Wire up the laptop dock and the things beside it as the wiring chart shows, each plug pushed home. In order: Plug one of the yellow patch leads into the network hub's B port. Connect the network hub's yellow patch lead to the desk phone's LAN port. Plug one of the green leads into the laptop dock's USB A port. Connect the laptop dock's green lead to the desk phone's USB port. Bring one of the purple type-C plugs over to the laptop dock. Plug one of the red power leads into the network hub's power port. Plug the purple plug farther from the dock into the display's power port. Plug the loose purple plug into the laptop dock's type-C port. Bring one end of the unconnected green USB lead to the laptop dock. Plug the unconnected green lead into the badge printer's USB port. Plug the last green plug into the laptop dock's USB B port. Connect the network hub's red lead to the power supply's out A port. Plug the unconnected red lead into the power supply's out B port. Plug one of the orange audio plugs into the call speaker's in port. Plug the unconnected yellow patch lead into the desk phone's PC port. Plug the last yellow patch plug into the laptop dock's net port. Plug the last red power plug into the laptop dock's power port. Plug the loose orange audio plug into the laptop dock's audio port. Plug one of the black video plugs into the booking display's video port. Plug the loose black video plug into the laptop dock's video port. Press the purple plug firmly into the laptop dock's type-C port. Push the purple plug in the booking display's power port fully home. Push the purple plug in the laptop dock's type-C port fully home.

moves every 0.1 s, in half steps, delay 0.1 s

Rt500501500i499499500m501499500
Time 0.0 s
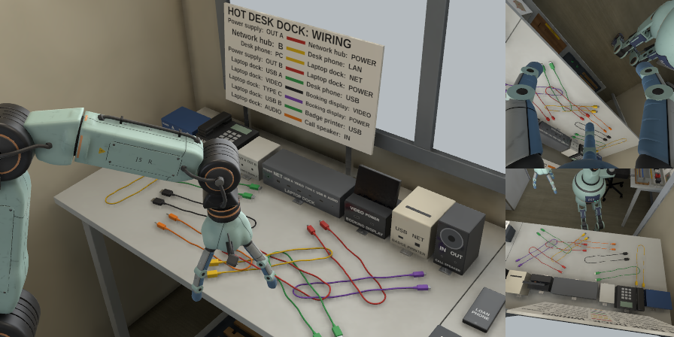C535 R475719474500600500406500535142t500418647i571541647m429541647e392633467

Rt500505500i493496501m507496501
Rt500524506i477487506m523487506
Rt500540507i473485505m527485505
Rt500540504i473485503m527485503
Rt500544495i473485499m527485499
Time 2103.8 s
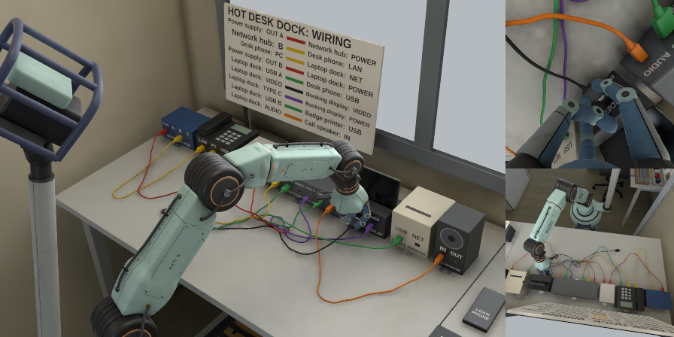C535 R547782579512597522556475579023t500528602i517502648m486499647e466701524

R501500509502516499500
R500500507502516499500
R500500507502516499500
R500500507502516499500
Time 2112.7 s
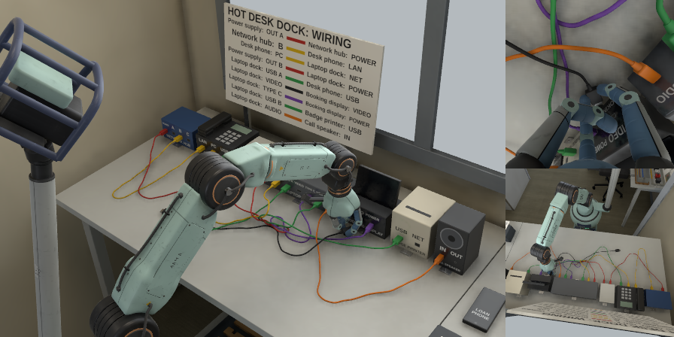C535 R542788580509599511565486575025t500528602i514513649m486499647e466703528

hold
hold
hold
hold
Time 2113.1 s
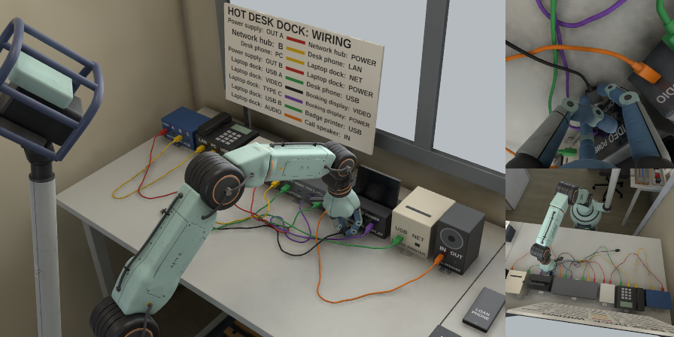C535 R542788580509599511565486575025t500528602i514514649m486499647e466703528

hold
Ri502501500m494504500
Ri504502500m488507499
Ri504502500
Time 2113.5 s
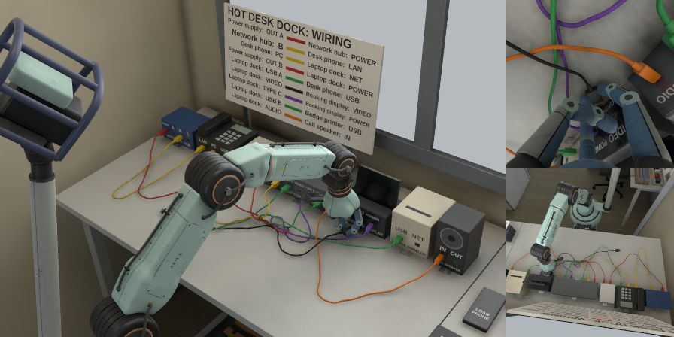C535 R542788580509599511565486575027t500528602i515514650m484501647e466703528

Rm488507499
Ri502498499m499505501
Ri501497498m504504501
Ri501497498m506503501
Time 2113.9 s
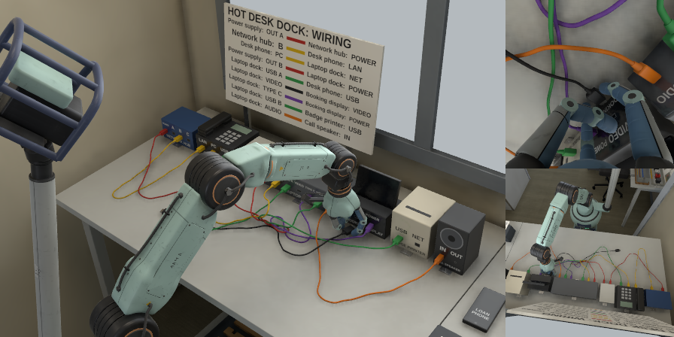C535 R542788580509599511565486575036t500528602i518514649m474509646e466703528

Rm505502500
Ri501499499
hold
hold
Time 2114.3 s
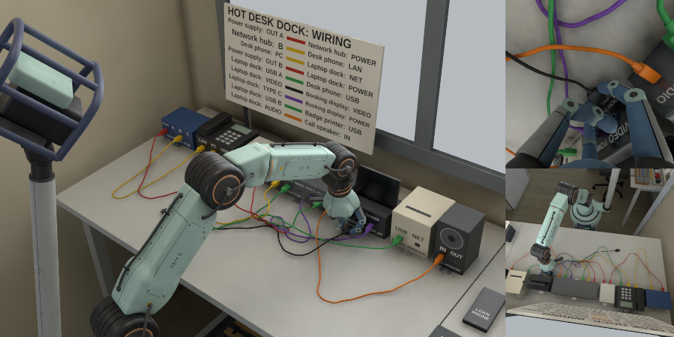C535 R542788580509599511565486575033t500528602i519512647m480511647e466703528

hold
hold
R501492502
R503484501500498500500
R500480500500500500500
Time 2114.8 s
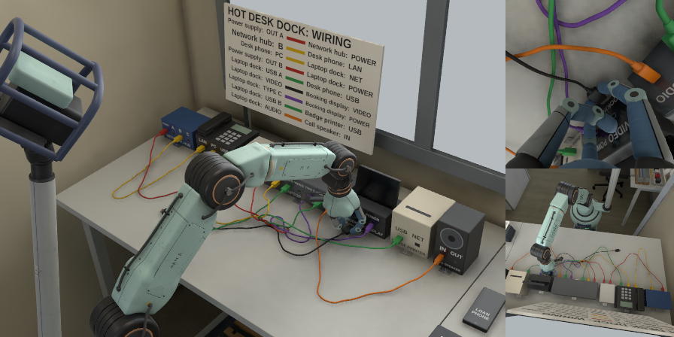C535 R542788580509599511565486575033t500528602i519512647m480511647e466703528

R495482499500504500500
R487486498500510500500
R481490499500516500500
R479496500500518500500
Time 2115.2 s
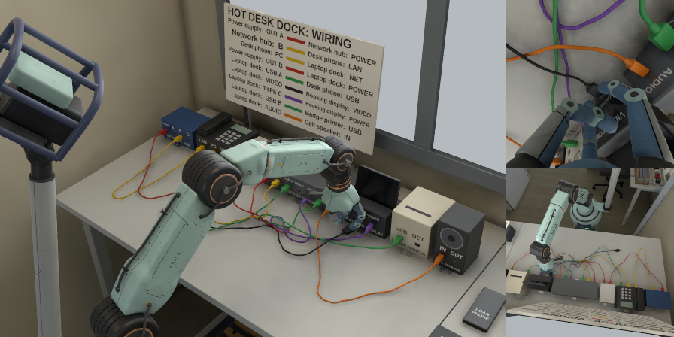C535 R541784580510599510567486573033t500528602i519512647m480511647e464701527

R478498499500516500500
R487500498500510500500
hold
hold
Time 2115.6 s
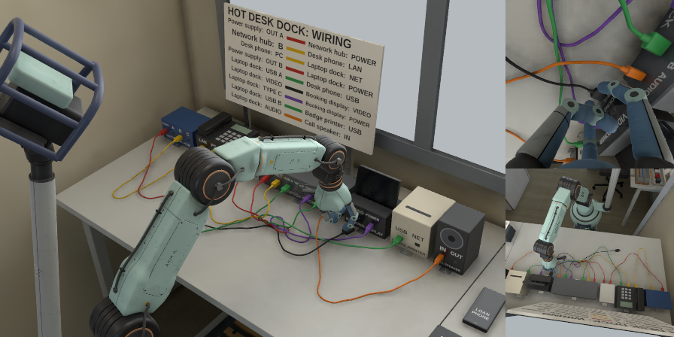C535 R537783579511599509575485565033t500528602i519512647m480511647e461698526

R507502500499504503500
R512502500499510503500
R514506501499514503500
R514508501498514501500
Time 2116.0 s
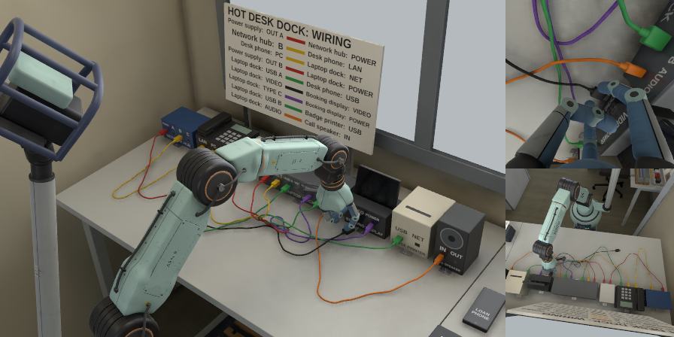C535 R538783580510599509577487562033t500528602i519512647m480511647e462699527

R512510500498510501500
R505512501501506502500
R503514501500504500500
R500512500
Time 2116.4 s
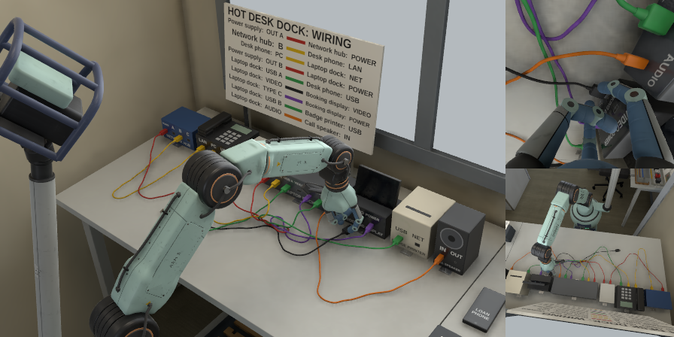C535 R541786580510599507582488556033t500528602i519512647m480511647e465702528

R498506501500500500500
R500502500
hold
hold
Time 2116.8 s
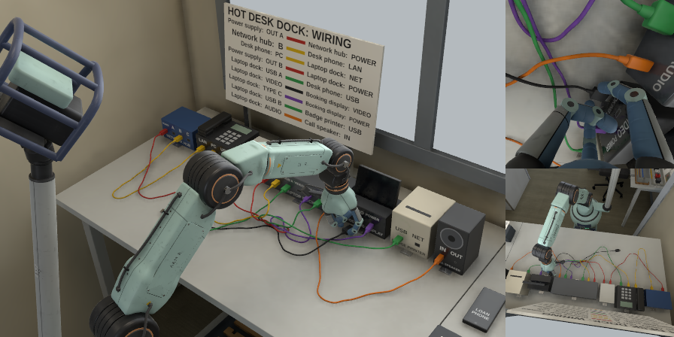C535 R540787580510599507583488555033t500528602i519512647m480511647e465703528

hold
R500504500
R498508501
R498508501
R500508500
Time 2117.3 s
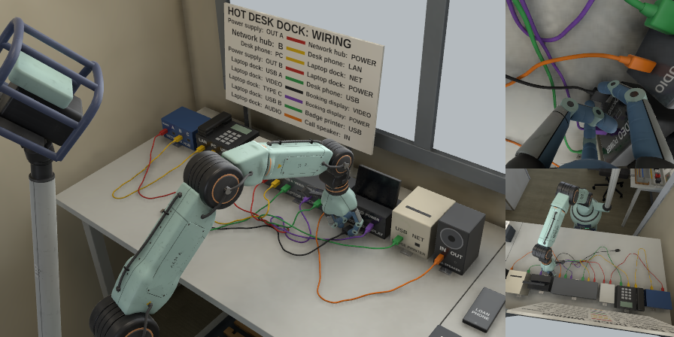C535 R540788580510599507583488555033t500528602i519512647m480511647e465703528

R500510500
R500510500
R500500500i501500500m500501500
hold
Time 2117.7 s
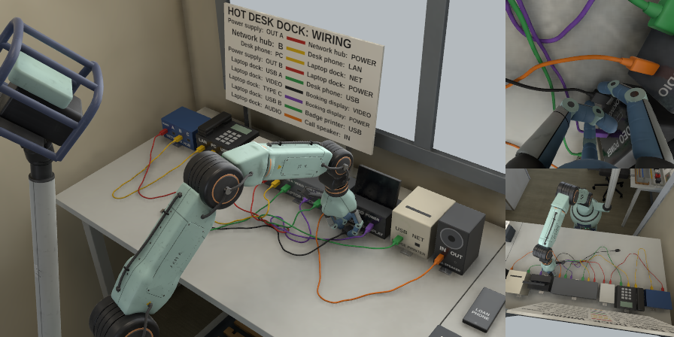C535 R540789580510599507583488555033t500528602i519512646m480511646e465703529

hold
hold
hold
Rm500499500
hold
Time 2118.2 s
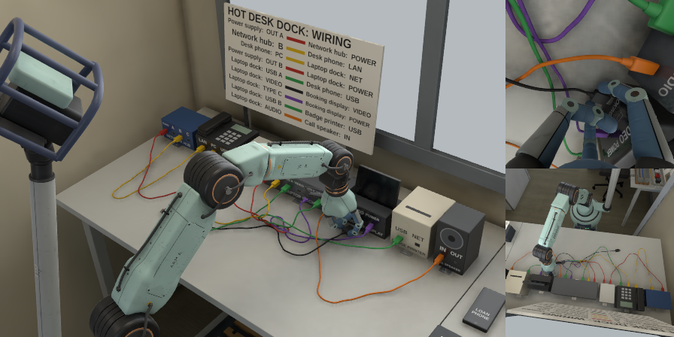C535 R540789580510599507583488555033t500528602i520512647m480512646e465703529

R500498500
hold
hold
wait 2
Ri492495500m508496500
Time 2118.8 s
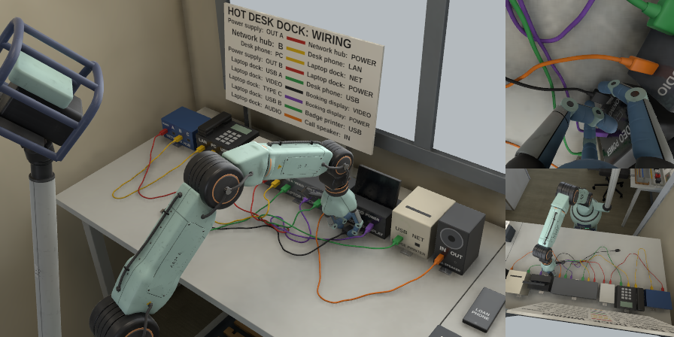C535 R540789580510599507583488555033t500528602i520511647m480511646e465703529

hold
Ri493496500
Ri490496498m509496498
Ri486494496m513494496
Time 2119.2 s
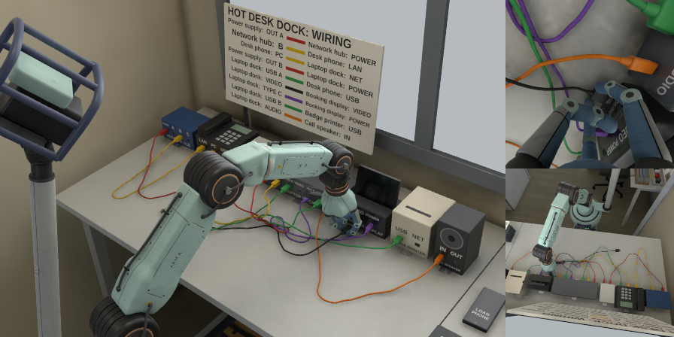C535 R541789580510599507583488555028t500528602i517509648m483509648e465703529

Ri482493494m517493495
Ri479493491m521493492
Ri476494488m524495489
Ri476497487m526497487
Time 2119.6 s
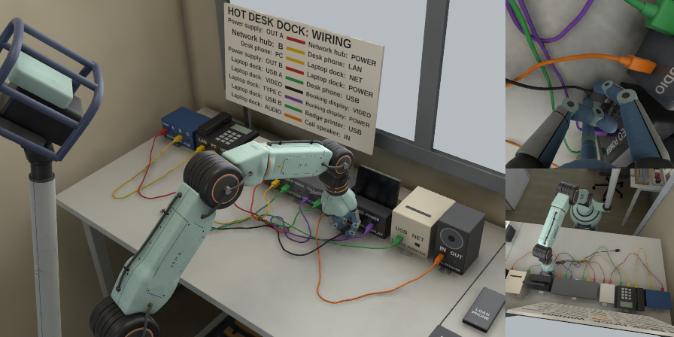C535 R541788580510599507583488555025t500528602i516506649m484505649e465703528

hold
hold
R496498498500498500500
R494492494499496498500
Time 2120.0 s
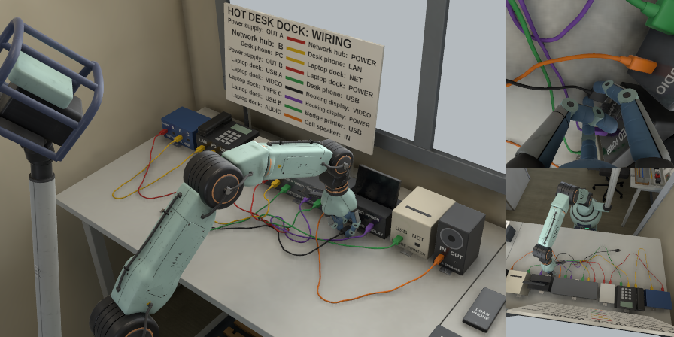C535 R541788580510599507583488555024t500528602i516506648m485505649e465703528

R494486494501494497500
R496486493502492499500
R500486493503490498500
R501486495503486498500
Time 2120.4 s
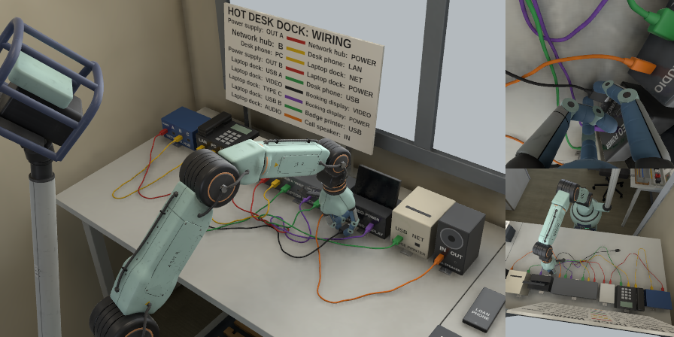C535 R539786578511599508580487559024t500528602i516506648m485505649e463700527

R504488495503484498500
R507490496505484497500
R510492497505484497500
R512494497505484497500
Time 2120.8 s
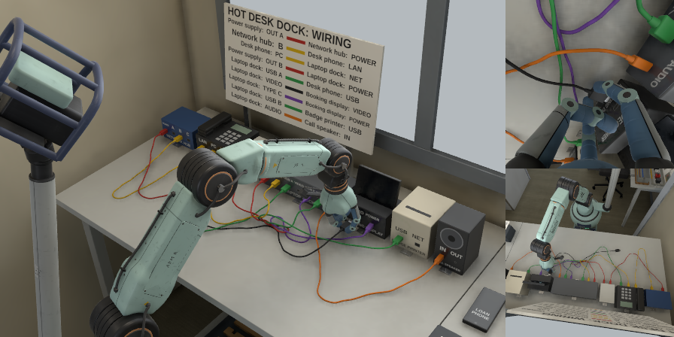C535 R540784578512599512572483567024t500528602i516506648m485505649e462698525

R513496499505486497500
R509496499503490498500
R504498500502494499500
hold
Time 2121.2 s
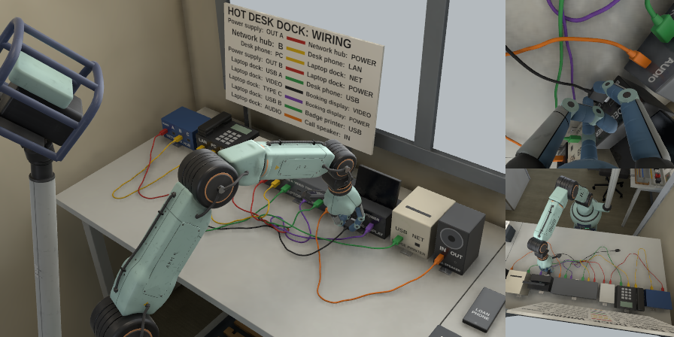C535 R543782577512598517565479573024t500528602i516506648m485505649e463698524

hold
hold
hold
R503498501502500499500
R503498501502500496500
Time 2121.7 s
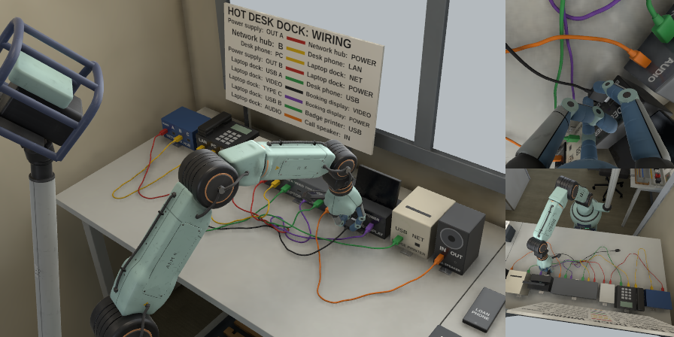C535 R543782577512598517564479574024t500528602i516506648m485505649e463698524

R503498501502502496500
R504498502503502498500
hold
hold
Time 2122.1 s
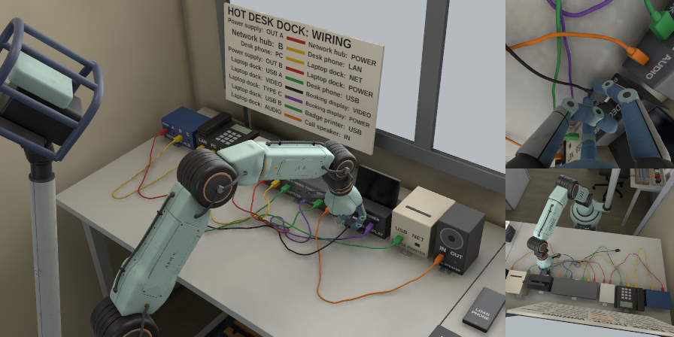C535 R544782578514597519564476573024t500528602i516506648m485505649e463698523

R500500500
hold
hold
R501500502
R501502502
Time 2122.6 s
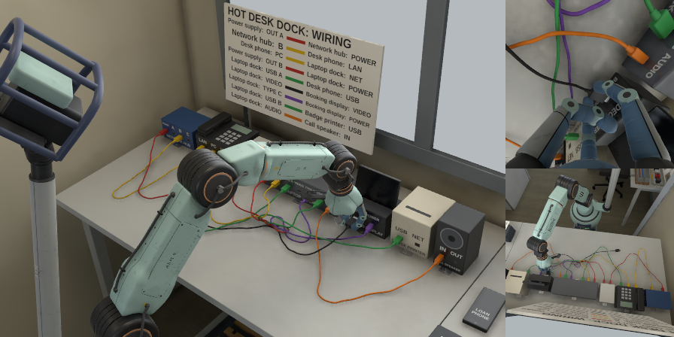C535 R544782578514597520564476573024t500528602i516506648m485505649e463698523

R502502503
R504500502
R504500502
hold
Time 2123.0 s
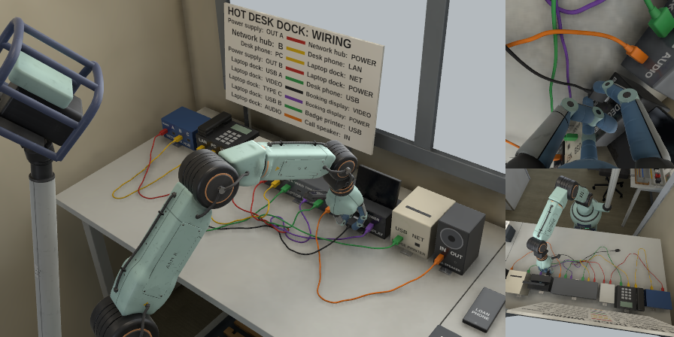C535 R545782578514597520564476573024t500528602i516505648m485505649e463698524

R502500503
hold
R502500503
hold
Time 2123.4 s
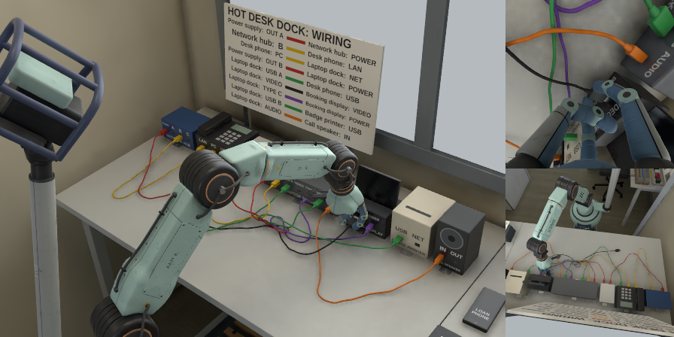C535 R545782579514597520564476573024t500528602i516505648m485504648e464699524

hold
hold
hold
hold
R503500501502494499500
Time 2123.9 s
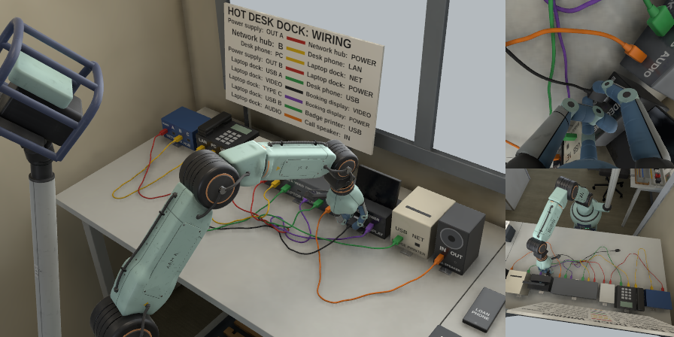C535 R545782579514597520564476573024t500528602i516505648m485504648e464699524

R504500500502490499500
R506500499500488500500
R504502500500490500500
R501502502500498500500
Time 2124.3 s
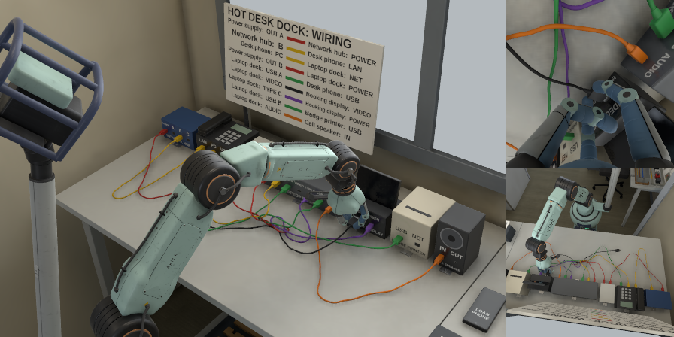C535 R546782578513597521559475577024t500528602i516505648m485504648e464699524

R500500504500506500500
R499500505500512500500
R499500505500512500500
R499502505500512500500
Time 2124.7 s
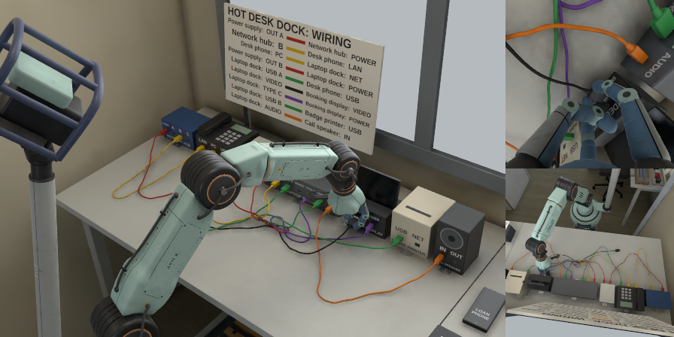C535 R545782579514597520562476575024t500528602i516504648m485504648e464699524

R499502505500512500500
R499500505502512499500
R499500505502510499500
R502500503500502500500
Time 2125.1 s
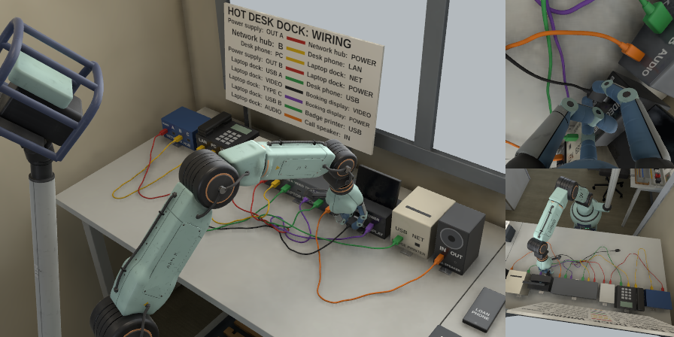C535 R545782579516597519568475569024t500528602i516504648m485504648e463699524

R504500500499494498500
R504500500499490498500
R504500500500488500500
R506500499500488500500
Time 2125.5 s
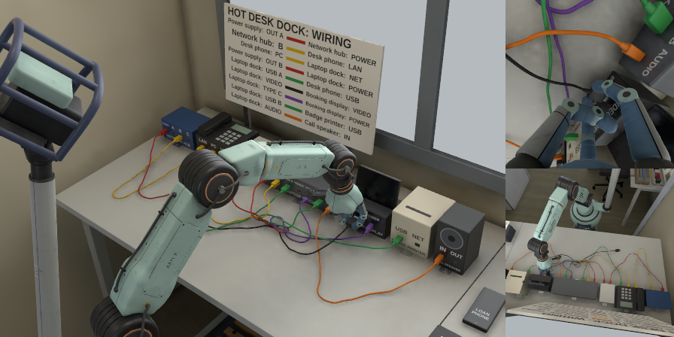C535 R545782579516597519566475571024t500528602i516504648m485503648e463699524

R506502499500488500500
R504502500500488500500
R504502500500490500500
R503500501500498500500
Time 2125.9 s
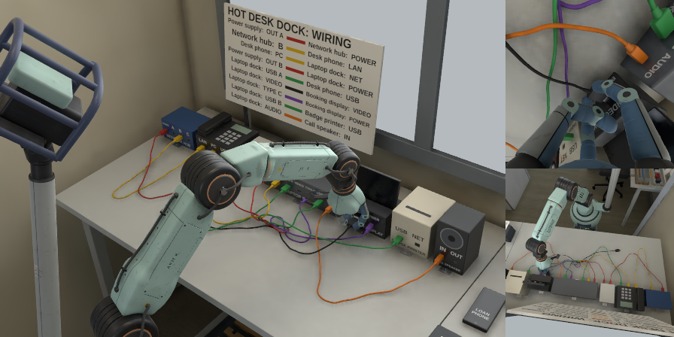C535 R546782579513597520559476577024t500528602i516504648m485503648e465699524

R500500504502508499500
R499500505502512499500
R499500505500512500500
R499502505500510500500
